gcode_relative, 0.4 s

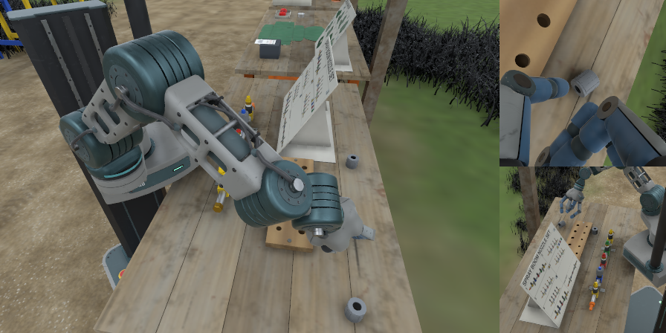R 585 274 74, -11 57 -82, 88 44 19, 50, tips 0 -35 157, -23 0 98, 0 34 158, 12 0 135. Base. Camera 776 -108 588, -61 46 -65, 61 79 -2

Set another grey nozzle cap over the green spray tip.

G91 G1 X1.4 Y-8.7 Z-4.2 A4.2 B10.2 C-9.9 S50.1
